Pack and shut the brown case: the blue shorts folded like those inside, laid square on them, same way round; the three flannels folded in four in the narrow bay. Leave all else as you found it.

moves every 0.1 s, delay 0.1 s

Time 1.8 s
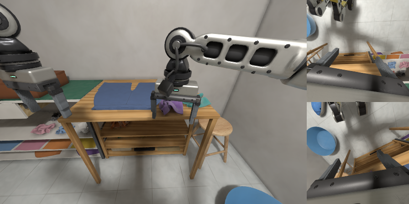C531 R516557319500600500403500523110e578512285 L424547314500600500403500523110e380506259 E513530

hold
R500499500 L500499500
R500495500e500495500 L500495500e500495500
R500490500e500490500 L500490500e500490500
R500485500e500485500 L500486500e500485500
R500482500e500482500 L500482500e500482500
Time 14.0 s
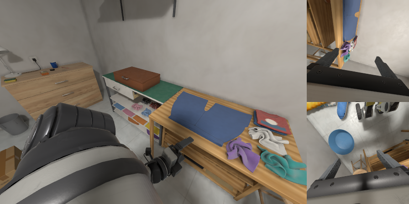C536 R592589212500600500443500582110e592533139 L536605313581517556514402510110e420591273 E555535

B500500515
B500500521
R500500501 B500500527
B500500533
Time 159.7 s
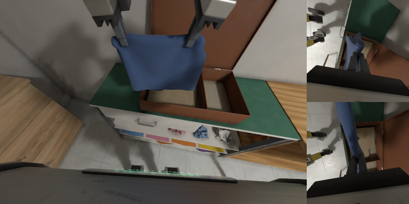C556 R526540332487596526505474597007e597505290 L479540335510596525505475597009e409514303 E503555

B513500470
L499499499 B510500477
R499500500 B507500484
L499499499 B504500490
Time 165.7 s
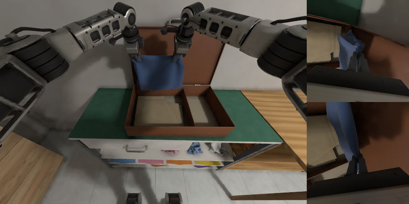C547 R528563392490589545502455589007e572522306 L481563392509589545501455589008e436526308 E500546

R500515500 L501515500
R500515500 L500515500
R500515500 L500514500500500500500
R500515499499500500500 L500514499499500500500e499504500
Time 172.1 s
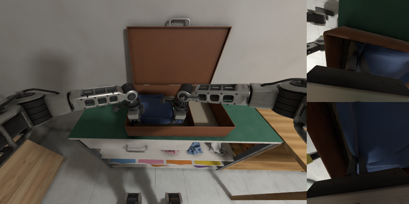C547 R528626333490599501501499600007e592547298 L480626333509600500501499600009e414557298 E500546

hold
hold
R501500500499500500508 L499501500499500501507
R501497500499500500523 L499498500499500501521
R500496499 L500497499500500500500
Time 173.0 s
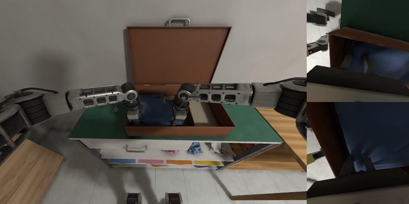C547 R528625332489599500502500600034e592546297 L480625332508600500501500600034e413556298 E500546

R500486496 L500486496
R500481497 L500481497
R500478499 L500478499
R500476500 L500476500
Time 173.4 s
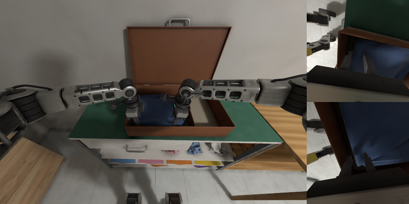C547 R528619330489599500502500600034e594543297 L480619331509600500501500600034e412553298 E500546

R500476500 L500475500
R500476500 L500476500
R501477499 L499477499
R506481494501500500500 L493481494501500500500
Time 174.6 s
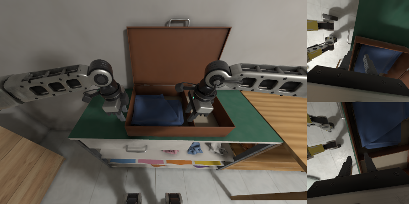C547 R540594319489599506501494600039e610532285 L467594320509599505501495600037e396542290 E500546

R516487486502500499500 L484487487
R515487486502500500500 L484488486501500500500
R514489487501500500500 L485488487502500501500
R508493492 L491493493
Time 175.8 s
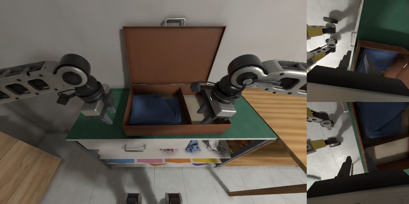C547 R548587312490599509501491600040e618530276 L458587313509599509501491600040e386538280 E500546

R501500499 L501500500 B477501446
B473502438
B471502432
B469502428
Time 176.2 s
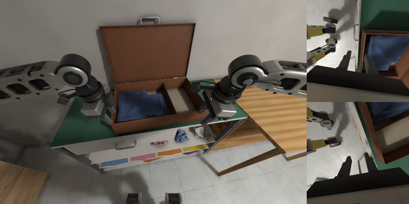C547 R548587311490599509502491600040e617530279 L458587313509599509501491600040e385538280 E500546

R500500500 B469502427
B469502428
L500500500 B471502432
B474502439
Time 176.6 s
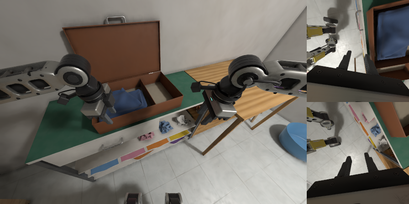C547 R548587312490599509501491600040e617530279 L458587313509599509501491600040e385538280 E500546

B478501448
B483501458
B488500470
R499500501 L499500500 B493500483
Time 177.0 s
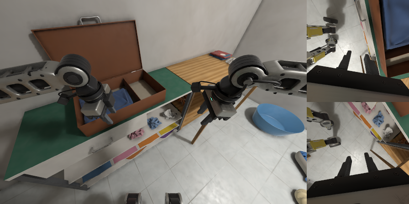C547 R548587312489599509501491600040e618530276 L458587313509599509501491600040e386538281 E500546

B497500493
R499500501 B500500494
B501500486
L500500500 B500500476
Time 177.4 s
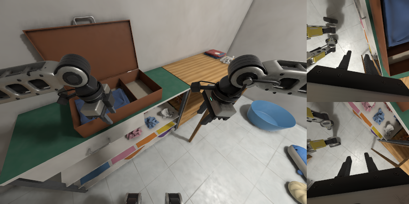C547 R548587312490599509501491600040e618530275 L458587313509599509501491600040e386538281 E500546

B499500467
B500500460
L501500500 B500500453
R501500500 B500500446
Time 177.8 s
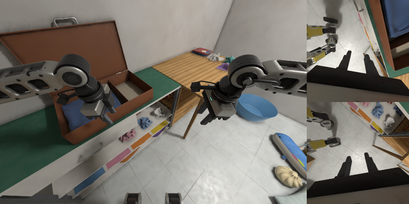C547 R548587312490599509502491600040e617530276 L458587313509599509501491600040e385538279 E500546

R501500499 B500500439
B500500434
L500500501 B500500430
B500500426
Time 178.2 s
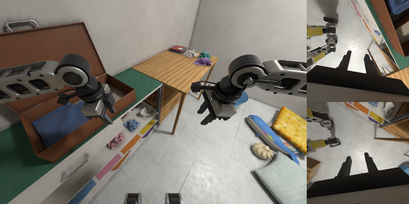C547 R548587311490599509501491600040e617530277 L458587313509599509501491600040e385538278 E500546

B500500423
B500500421
B500500420
B500500421
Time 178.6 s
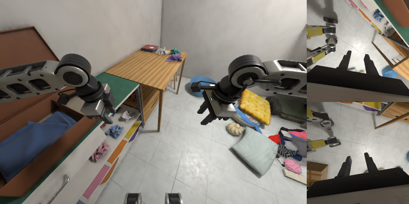C547 R548587311490599509501491600040e617530278 L458587313509599509501491600040e385538278 E500546

B500500422
B500500423
B500500426
B500500431
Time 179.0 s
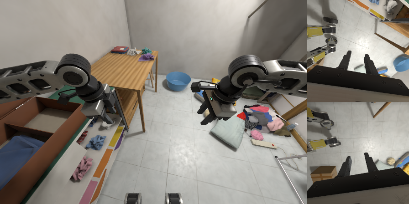C547 R548587311490599509501491600040e617530277 L458587313509599509501491600040e385538278 E500546

R500500500 B500500435
B500500440
B500500447
B500500454
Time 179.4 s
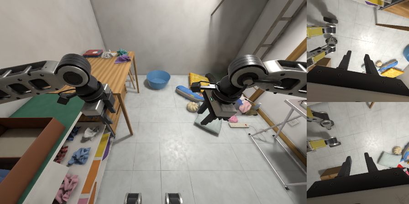C547 R548587311490599509501491600040e617530276 L458587313509599509501491600040e385538279 E500546

B500500461
B500500469
B500500478
R499500501 L499500499 B500500487
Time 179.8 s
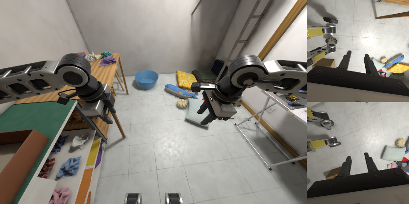C547 R548587311490599509501491600040e618530274 L458587313509599509501491600040e387538281 E500546

B500500495
R499500500 B502500499
B506500500
B511500500
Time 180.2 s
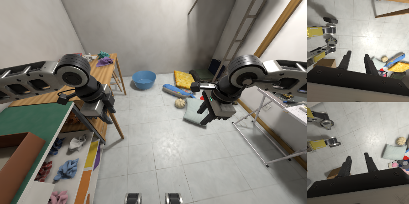C547 R548587312490599509502491600040e618530274 L458587313509599509501491600040e387538281 E500546

B516500500
B520500500
B524500500
B528500500
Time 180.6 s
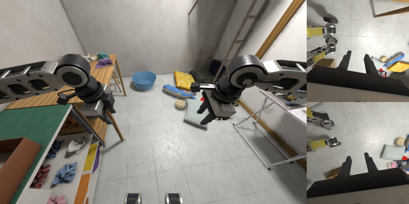C547 R548587312490599509501491600040e618530273 L458587313509599509501491600040e386538280 E500546

B532500500
B536500500
B540500500
B544500500
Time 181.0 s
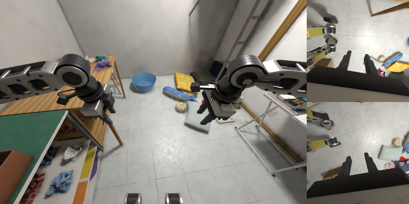C547 R548587312490599509501491600040e618530272 L458587313509599509501491600040e386538279 E500546

B547500500
B550500500
B553500500
B557500500
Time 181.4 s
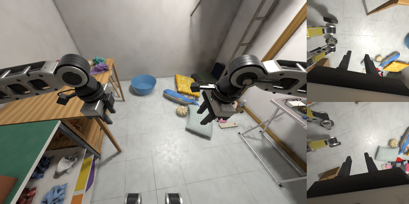C547 R548587312490599509501491600040e618530272 L458587313509599509501491600040e386538278 E500546

B560500500
B562500500
B564500500
B566500500
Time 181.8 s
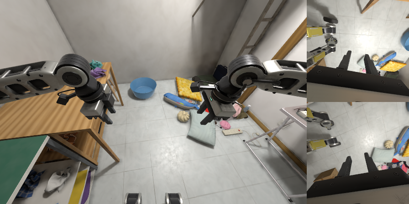C547 R548587312490599509501491600040e618530271 L458587313509599509501491600040e386538278 E500546

B568500500
B569500500
B571500500
B572499500
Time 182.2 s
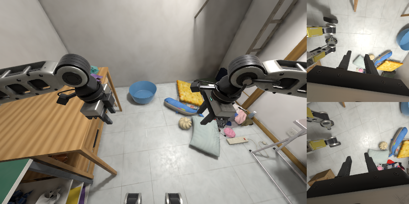C547 R548587312490599509501491600040e618530274 L458587313509599509501491600040e386538281 E500546

B573499500
B573500500
B573501500
B573500500
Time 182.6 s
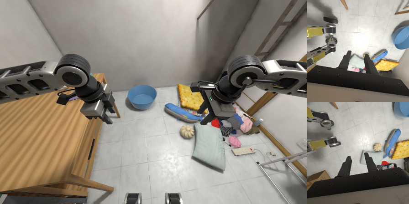C547 R548587312490599509501491600040e618530270 L458587313509599509501491600040e386538277 E500546

B573500500
B573500500
B572500500
B571500500
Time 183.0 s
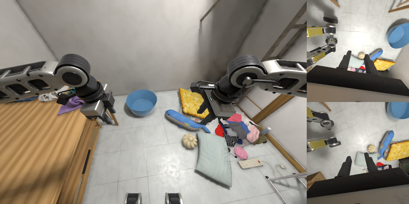C547 R548587312490599509501491600040e618530274 L458587313509599509501491600040e386538281 E500546

L500500500 B569500500
B568500500
B566500500
B564500500
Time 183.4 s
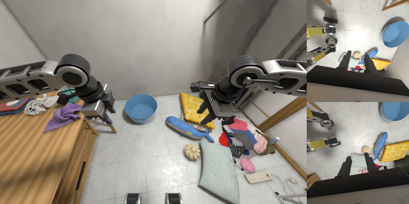C547 R548587312490599509501491600040e618530274 L458587313509599509501491600040e386538281 E500546

B561500500
B558500500
B556500500
B553500500
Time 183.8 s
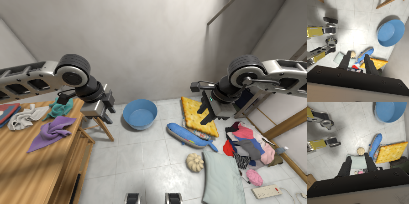C547 R548587312490599509501491600040e618530271 L458587313509599509501491600040e386538278 E500546

B550500500
B547500500
B543500500
B539500500
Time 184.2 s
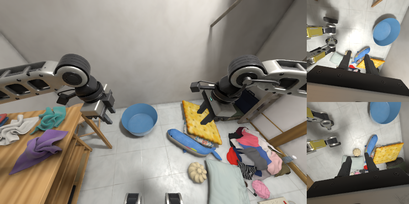C547 R548587312490599509501491600040e618530272 L458587313509599509501491600040e386538279 E500546

B535500500
B531500500
B527500500
B524500500
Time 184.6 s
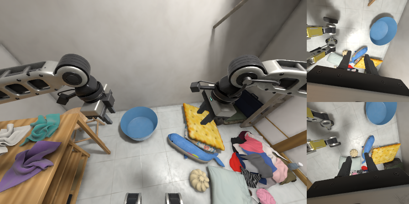C547 R548587312490599509501491600040e618530274 L458587313509599509501491600040e386538281 E500546

B519500500
B514500500
B510500500
B506500500
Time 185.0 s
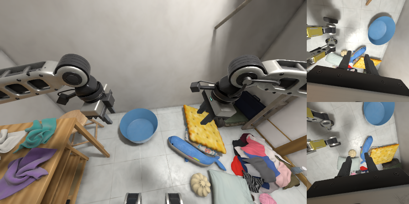C547 R548587312490599509501491600040e618530274 L458587313509599509501491600040e386538280 E500546

hold
B502500504
B504500511
B506500518
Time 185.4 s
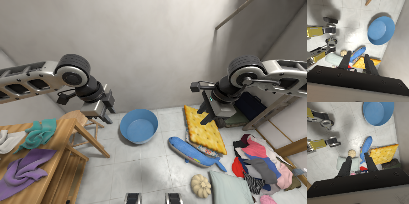C547 R548587312490599509501491600040e618530274 L458587313509599509501491600040e387538282 E500546

B508500524
B511500529
L499500500 B513500535
R499500501 B515500541
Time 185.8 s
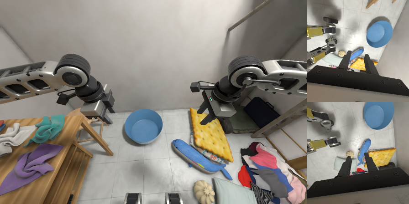C547 R548587312490599509501491600040e619530272 L458587313509599509501491600040e387538282 E500546

B516501546
B518501551
B520501556
B521501561
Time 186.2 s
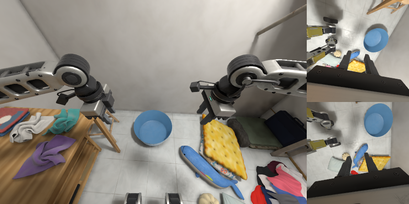C547 R548587312490599509501491600040e619530271 L458587313509599509501491600040e388538282 E500546

R500500501500499500500 B523502565
R499500500 B524502568
B525502572
B526502575
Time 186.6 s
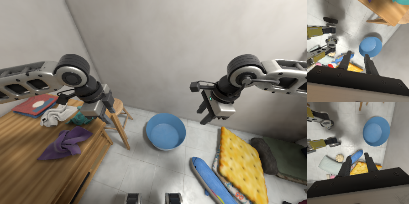C547 R548587312490599509501491600040e619530270 L458587313509599509501491600040e388538283 E500546

L499500499 B527502577
B528502579
B529502581
B529502582
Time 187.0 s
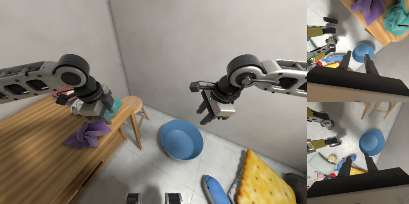C547 R548587312490599509501491600040e619530269 L458587312509599509501491600040e388538283 E500546

B529502583
B529502583
B529502583
B529502582
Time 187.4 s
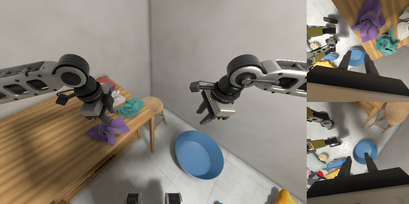C547 R548587312490599509501491600040e619530269 L458587312509599509501491600040e388538283 E500546

B528502580
B527502578
L500500500 B527502577
B526502574
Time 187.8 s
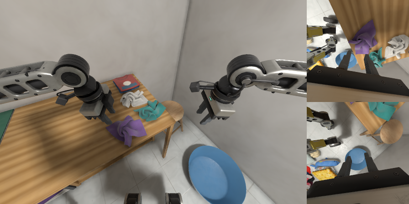C547 R548587312490599509501491600040e619530270 L458587312509599509501491600040e388538283 E500546

B525502571
B524501567
B522501563
B520501559
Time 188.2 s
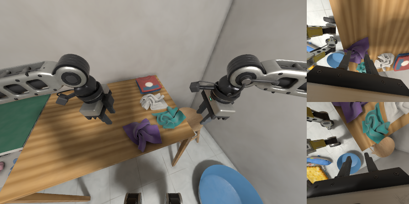C547 R548587312490599509501491600040e619530271 L458587312509599509501491600040e388538282 E500546

B519501555
B518501550
R501500500 L501500500 B516501544
B514501538
